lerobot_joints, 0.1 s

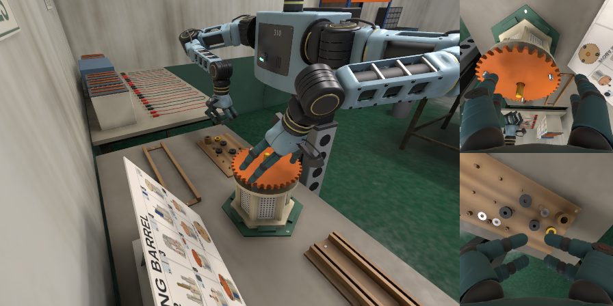R joints 78 46 -107 141 -116 82 -24, 261 -117 114, 2 -1 -100, 54 -84 2, 20, tips 19 -18 109, 19 18 109, -19 18 109, -19 -18 109. L joints 84 109 -91 130 -70 71 26, 318 330 215, 7 -42 -91, 98 17 0, 112, tips 19 66 131, 19 -66 131, -19 -66 131, -19 66 131. Torso joints 736. Base. Camera 594 710 538, -34 -77 -54, -91 41 -1
{"right_j1.pos": 78.3, "right_j2.pos": 46.0, "right_j3.pos": -106.9, "right_j4.pos": 141.2, "right_j5.pos": -116.0, "right_j6.pos": 81.6, "right_j7.pos": -24.2, "right_grip.pos": 18, "right_thumb_x.pos": 18.6, "right_thumb_y.pos": -18.2, "right_thumb_z.pos": 108.8, "right_index_x.pos": 18.6, "right_index_y.pos": 17.8, "right_index_z.pos": 108.7, "right_middle_x.pos": -18.6, "right_middle_y.pos": 18.2, "right_middle_z.pos": 109.3, "right_ring_x.pos": -18.6, "right_ring_y.pos": -18.3, "right_ring_z.pos": 109.1, "left_j1.pos": 83.9, "left_j2.pos": 108.8, "left_j3.pos": -91.0, "left_j4.pos": 130.0, "left_j5.pos": -70.4, "left_j6.pos": 71.2, "left_j7.pos": 26.3, "left_grip.pos": 100, "left_thumb_x.pos": 18.7, "left_thumb_y.pos": 66.3, "left_thumb_z.pos": 131.1, "left_index_x.pos": 18.6, "left_index_y.pos": -66.1, "left_index_z.pos": 130.9, "left_middle_x.pos": -18.6, "left_middle_y.pos": -66.2, "left_middle_z.pos": 131.3, "left_ring_x.pos": -18.6, "left_ring_y.pos": 66.4, "left_ring_z.pos": 131.0, "t1.pos": 736.3, "forward.pos": 0.0, "left.pos": 0.0, "turn_left.pos": 0.0}

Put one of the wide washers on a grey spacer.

{"right_j1.pos": 77.0, "right_j2.pos": 49.2, "right_j3.pos": -112.6, "right_j4.pos": 139.6, "right_j5.pos": -121.6, "right_j6.pos": 76.4, "right_j7.pos": -38.7, "right_grip.pos": 18, "right_thumb_x.pos": 18.6, "right_thumb_y.pos": -18.2, "right_thumb_z.pos": 108.9, "right_index_x.pos": 18.6, "right_index_y.pos": 17.7, "right_index_z.pos": 108.8, "right_middle_x.pos": -18.6, "right_middle_y.pos": 18.6, "right_middle_z.pos": 109.2, "right_ring_x.pos": -18.6, "right_ring_y.pos": -18.2, "right_ring_z.pos": 109.2, "left_j1.pos": 83.8, "left_j2.pos": 108.7, "left_j3.pos": -91.0, "left_j4.pos": 129.9, "left_j5.pos": -70.5, "left_j6.pos": 71.2, "left_j7.pos": 26.3, "left_grip.pos": 100, "left_thumb_x.pos": 18.7, "left_thumb_y.pos": 65.7, "left_thumb_z.pos": 131.0, "left_index_x.pos": 18.6, "left_index_y.pos": -66.2, "left_index_z.pos": 130.9, "left_middle_x.pos": -18.6, "left_middle_y.pos": -66.3, "left_middle_z.pos": 131.5, "left_ring_x.pos": -18.6, "left_ring_y.pos": 66.3, "left_ring_z.pos": 131.1, "t1.pos": 736.6, "forward.pos": -0.1, "left.pos": 0.1, "turn_left.pos": 0.0}
